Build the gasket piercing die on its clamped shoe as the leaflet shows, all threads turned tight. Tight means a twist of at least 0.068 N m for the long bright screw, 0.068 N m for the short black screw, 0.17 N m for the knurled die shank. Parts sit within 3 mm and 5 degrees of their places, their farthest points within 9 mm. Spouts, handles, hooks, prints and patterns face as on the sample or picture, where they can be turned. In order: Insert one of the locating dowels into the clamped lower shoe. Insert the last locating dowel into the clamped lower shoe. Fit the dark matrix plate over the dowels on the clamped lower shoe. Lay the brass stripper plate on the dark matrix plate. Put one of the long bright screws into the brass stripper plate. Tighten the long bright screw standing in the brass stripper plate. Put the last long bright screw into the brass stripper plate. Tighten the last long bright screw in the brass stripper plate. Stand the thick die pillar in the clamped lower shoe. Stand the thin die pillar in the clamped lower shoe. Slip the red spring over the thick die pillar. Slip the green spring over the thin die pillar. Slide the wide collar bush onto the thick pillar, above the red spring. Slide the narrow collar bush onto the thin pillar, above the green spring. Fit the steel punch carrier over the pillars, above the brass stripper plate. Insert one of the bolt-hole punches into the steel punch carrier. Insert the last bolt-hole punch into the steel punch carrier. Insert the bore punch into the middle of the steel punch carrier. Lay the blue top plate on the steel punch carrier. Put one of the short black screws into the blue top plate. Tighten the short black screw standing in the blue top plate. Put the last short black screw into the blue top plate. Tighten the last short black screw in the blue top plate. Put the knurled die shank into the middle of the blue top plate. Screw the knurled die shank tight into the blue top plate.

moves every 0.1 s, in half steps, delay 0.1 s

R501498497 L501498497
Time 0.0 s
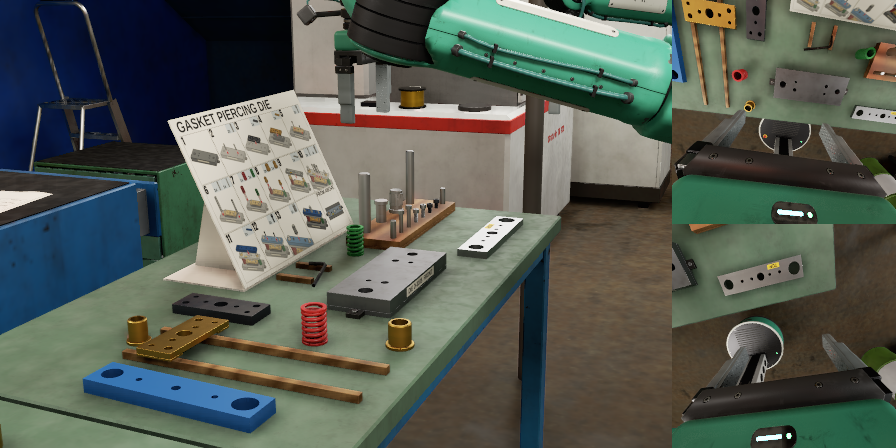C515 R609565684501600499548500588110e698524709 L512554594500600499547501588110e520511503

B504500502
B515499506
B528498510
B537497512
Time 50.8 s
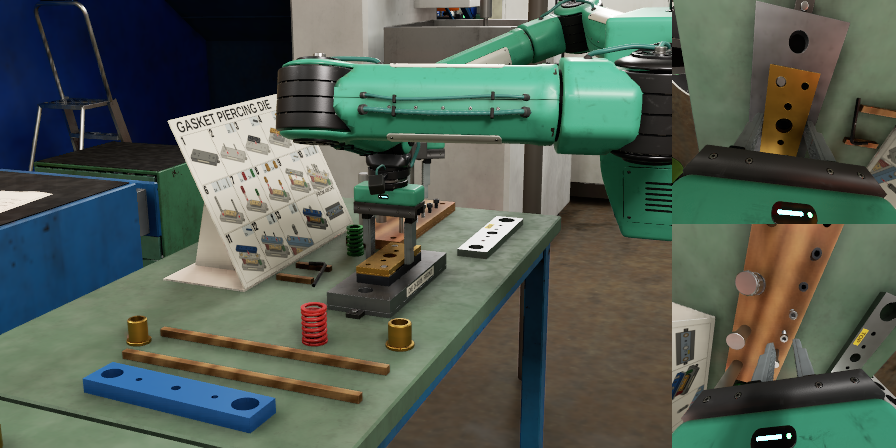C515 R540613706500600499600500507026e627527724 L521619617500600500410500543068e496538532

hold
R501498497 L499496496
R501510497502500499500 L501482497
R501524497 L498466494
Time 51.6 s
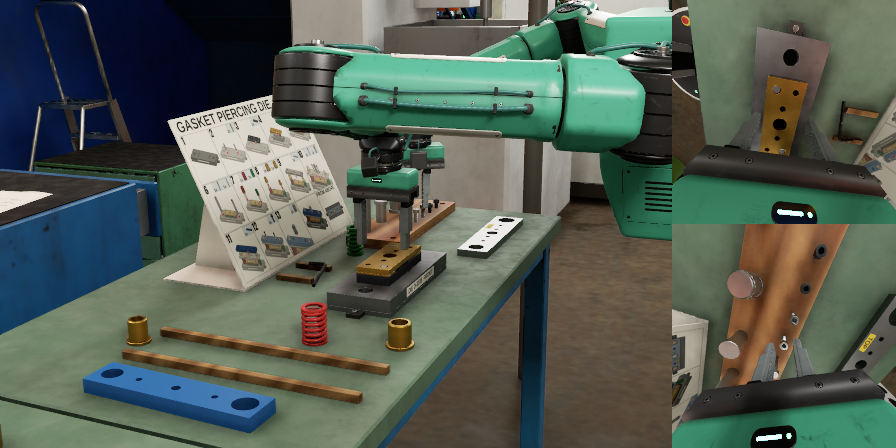C515 R540619706501600500600499507026e625530724 L517610612500600500410500543068e496533524

R501504497 L442476421e502484417
L442480421
L442482421
L441484419
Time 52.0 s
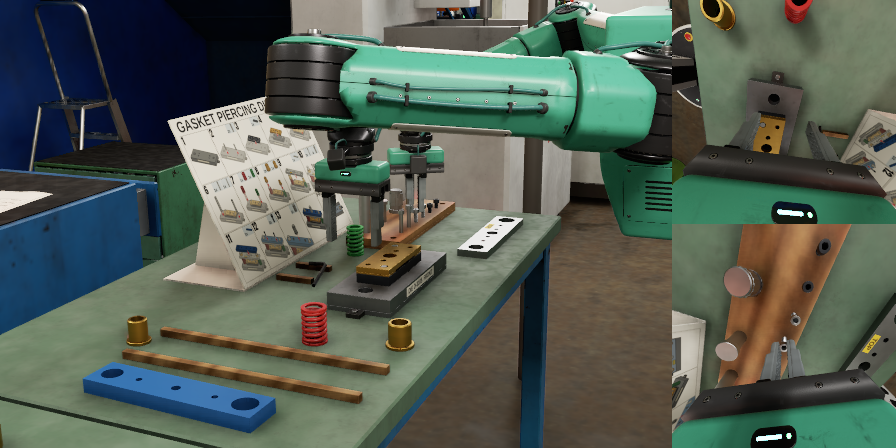C515 R540620706500600500600500507010e625530724 L504604595501600500410501543068e496529505

L441488419
L441490419498500501500e518494430
L442490421
L443492423
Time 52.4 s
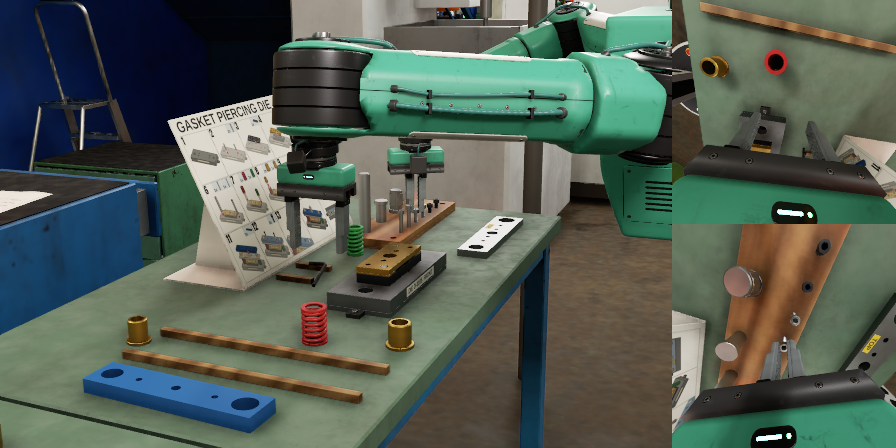C515 R540620706500600500600500507010e625530724 L492602579501600500410501543068e499529486

L439494420
L439496420
L441500419
L443504423e519506461
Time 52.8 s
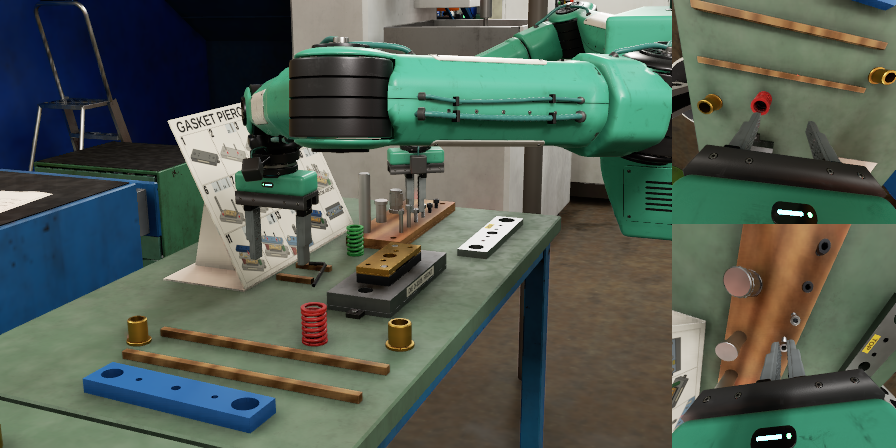C515 R540620706500600500600500507010e625530724 L477600560501600500410501543068e504530472

L449506431e516502470
L458508444
L472510461
L485510478
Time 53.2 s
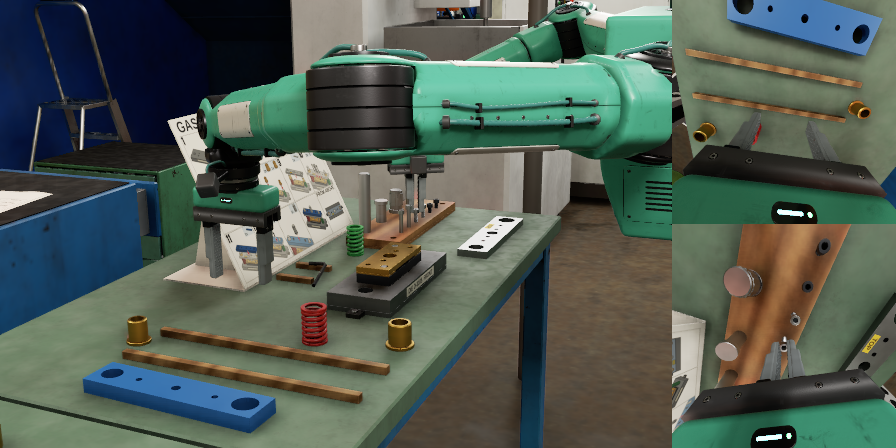C515 R540620706500600500600500507010e625530724 L465602544501600500410501543068e509531464

L496504491499500503500
hold
L503498501
hold
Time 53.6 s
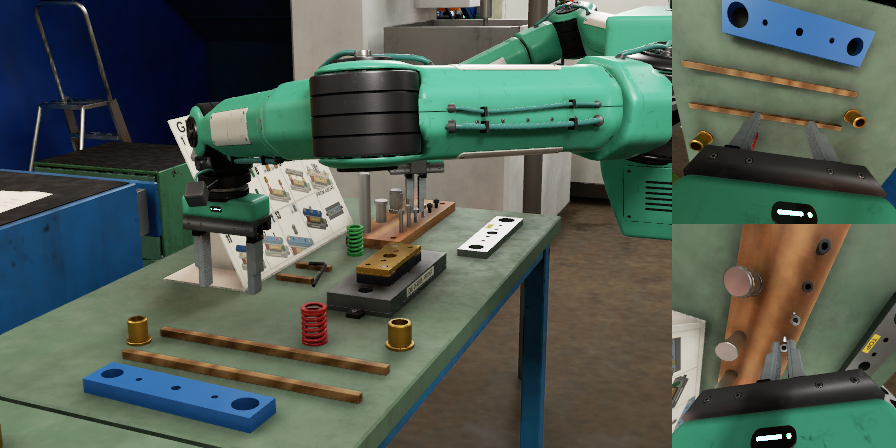C515 R540620706501600500600499507010e625530724 L463604542500600500410500543068e509532462

hold
hold
L501498502
L502498503
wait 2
